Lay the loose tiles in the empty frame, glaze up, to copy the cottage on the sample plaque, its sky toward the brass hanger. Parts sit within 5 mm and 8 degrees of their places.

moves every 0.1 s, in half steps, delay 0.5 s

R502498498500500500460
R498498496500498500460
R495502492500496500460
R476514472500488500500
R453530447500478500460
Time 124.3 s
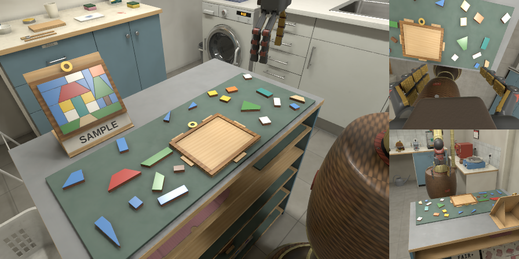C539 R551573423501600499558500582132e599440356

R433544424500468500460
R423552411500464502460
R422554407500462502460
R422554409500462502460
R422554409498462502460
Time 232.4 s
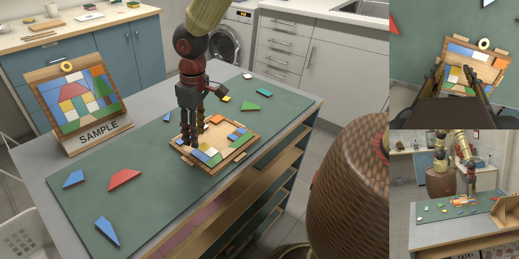C539 R496619389501600500546499589052e554465363

R372496462500456504500
R372498462500458502500
R374502462500458502500
R374508462500456502500
R378510462500458504500
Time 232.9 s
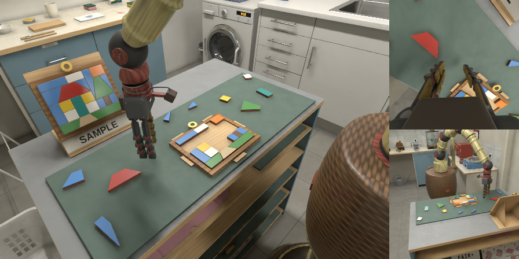C539 R464619379502600500509500600052e536476358

R396512467500464504500
R419508477500472504500
R453504487500482504500
R480498495500492504500
R498496500
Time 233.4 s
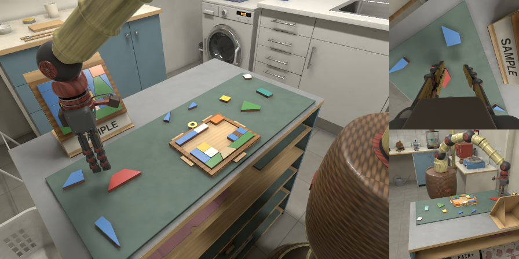C539 R427620369502600500468500595052e518495353

hold
hold
R502498500
hold
R502500500
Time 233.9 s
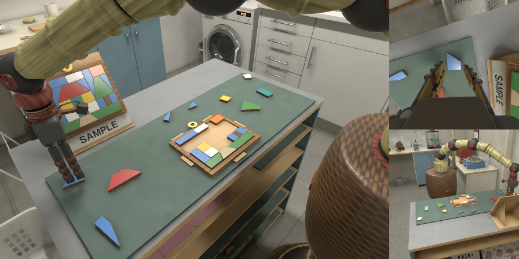C539 R412623364501600500451500587052e509511350

R504506500
R504516500
R502524500
R502524500500500500487
R504514498
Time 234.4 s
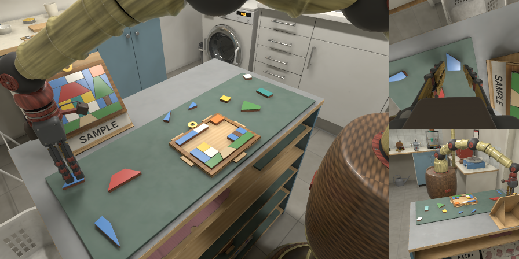C539 R412623364500600500452500588052e509511350

R504502498
hold
hold
hold
hold
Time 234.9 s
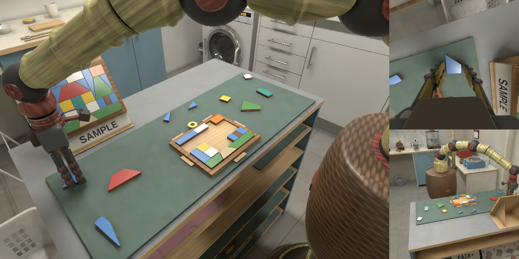C539 R412628364501600500452500588052e508515351

hold
hold
R502488502
R504478502
R508466503500504500500
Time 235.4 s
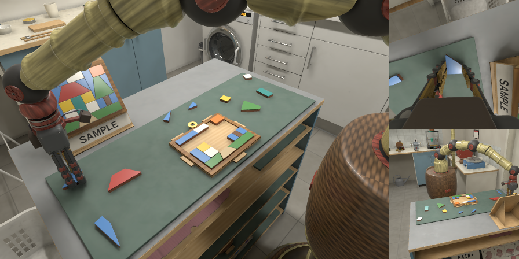C539 R412629364500600500452500588042e508515350

R518460503498512500500
R539460511498536500500
R559462520500560500500
R577470525500576500500
R581480525500582498500
R582488527498584498500
R582494527498584498500
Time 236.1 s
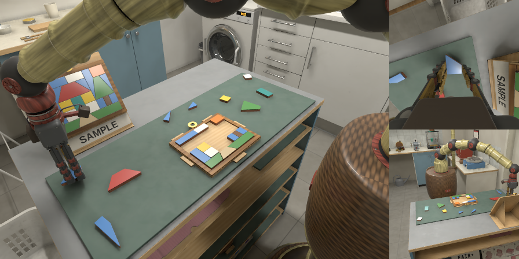C539 R412625364500600500453500588042e509511351

R582496527498586498500
R585496525500586498500
R584496527500586498500
R585496525500584498500
R582496527500584498500
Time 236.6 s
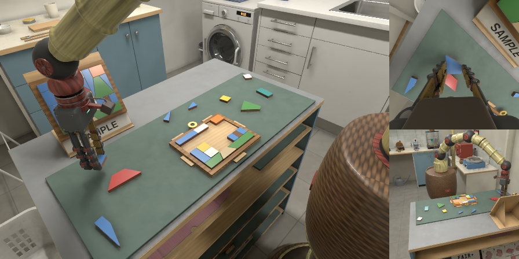C539 R430618370500600500516500599042e519493353

R582496527500586498500
R582496527500586498500
R583498525500586500500
R583498525500584500500
R584502527500584498500
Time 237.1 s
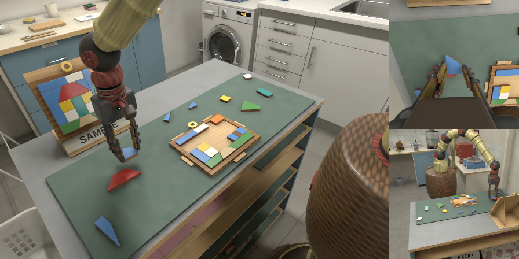C539 R450618377500600500579500561042e530482357

R582506527500586498500
R581512525500584498500
R569512522500570500500
R555508518500554500500
R533504512500534500500
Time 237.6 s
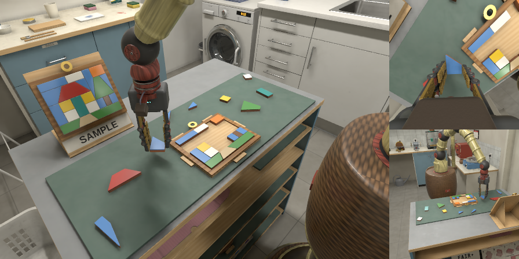C539 R471619383500600500600500491042e541473360

R516502505500518498500
R508500501
hold
hold
hold
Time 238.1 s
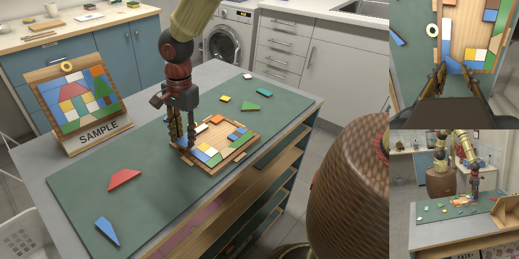C539 R489622389501600500574499433042e549469364

hold
R502498500
R504502500
R506504500
R506506502
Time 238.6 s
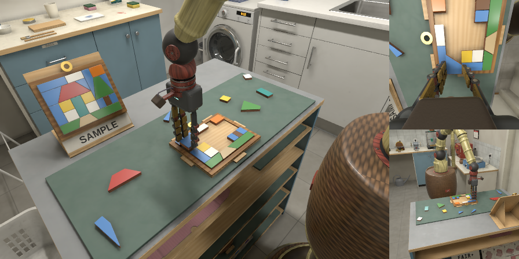C539 R490622390502600500568499427042e549469364

R504506502
R502506500
R500504500500500502510
R500500500500500502505
hold
R504496500
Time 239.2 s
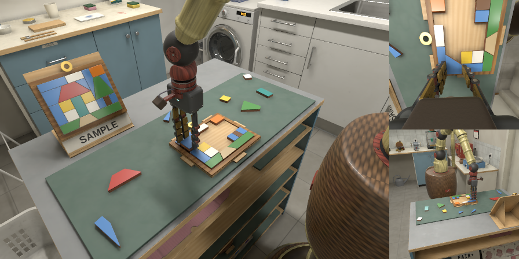C539 R491623390502600500568499427042e548470364

hold
hold
hold
hold
hold
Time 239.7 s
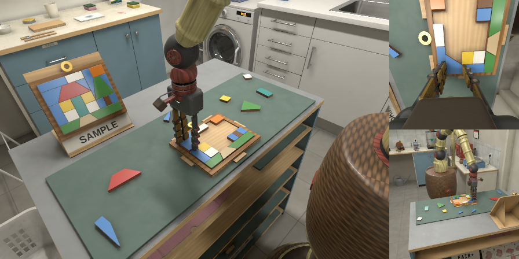C539 R491625390501600499568499427042e548471365

hold
R502488500
R502478500500500500480
R502466502502496500500
R502464504500488500500
R497474512500466500500
R493488522500444500500
R488496529500428500500
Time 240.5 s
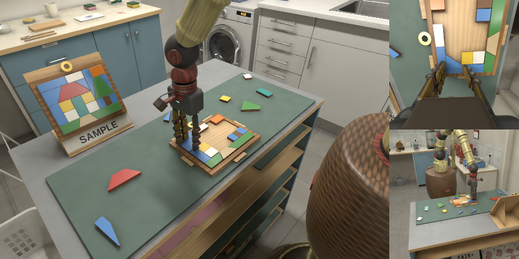C539 R491625390501600499568499427048e548471365

R488496531500420500500
R488496531500418500500
R488496529500418500500
R488496529500418500500
R488496531500418500500
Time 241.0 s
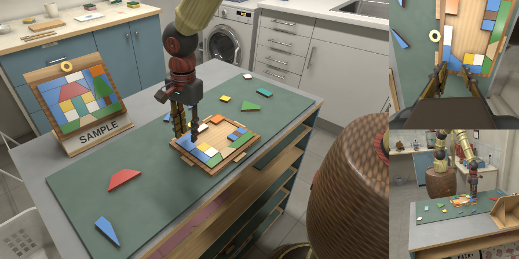C539 R490619391501600500579499439038e550468364

R488496531500418500500
R488496531500418500500
R488496531500418502500
R490496531500418502500
R490498529500418500500
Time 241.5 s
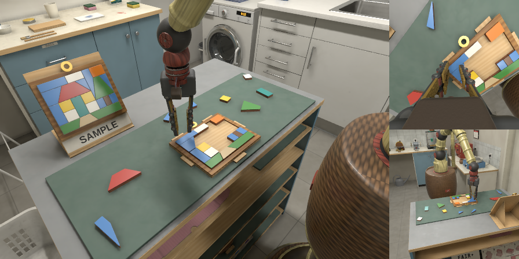C539 R486619399501600500599499511028e548470368

R488496531502418500500
R488496529502418500500
R488496531500418502500
R488496529500418502500
R488498531500418502500
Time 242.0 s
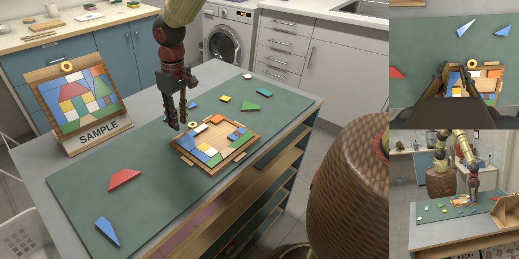C539 R482619407501600499568500573027e546473373

R488496529500418500500
R488496531500418500500
R488496531502418502500
R488496531502418502500
R490500529500418502500
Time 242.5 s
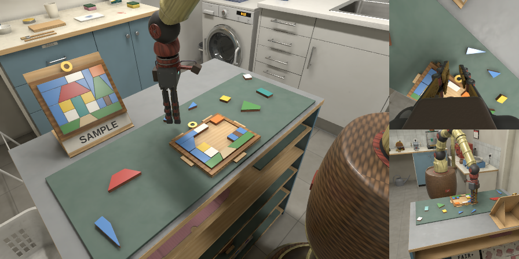C539 R479619415501600499503501600027e544476377

R488502529500418500500
R488508531500418500500
R488510529502420502500
R492512526500432502500
R495508520500446502500
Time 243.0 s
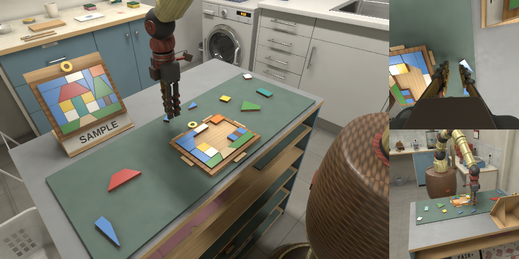C539 R475619423501600499436501577027e542480380

R497506512500466502500
R498502506502484502500
R502500500502494500500
R502496500
hold
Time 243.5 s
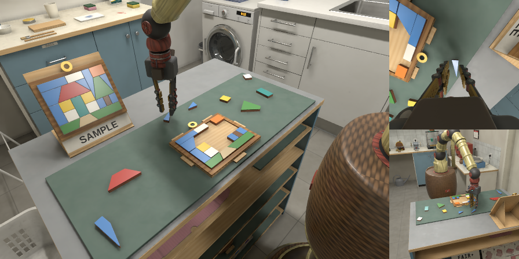C539 R471621430501600499402501520028e540485385

hold
hold
R502506498
R502514498
R502524498
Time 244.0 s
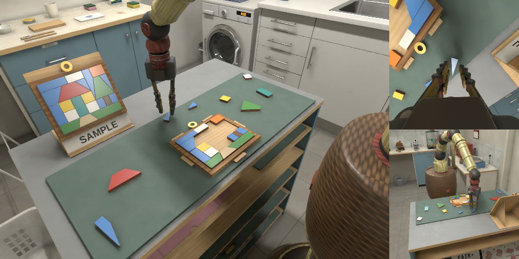C539 R470623431501600499400501503028e539487386

R502526500500500500486
R504520498
R504508500
R502498500
hold
hold
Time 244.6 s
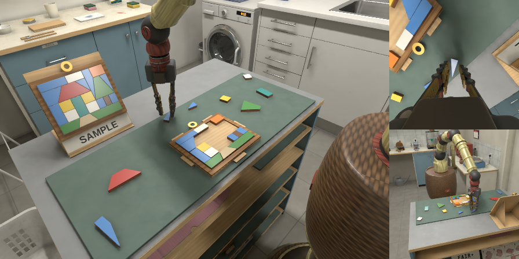C539 R470626431501600499400501503028e538489386

hold
hold
hold
R504490500
R504480500500502502500
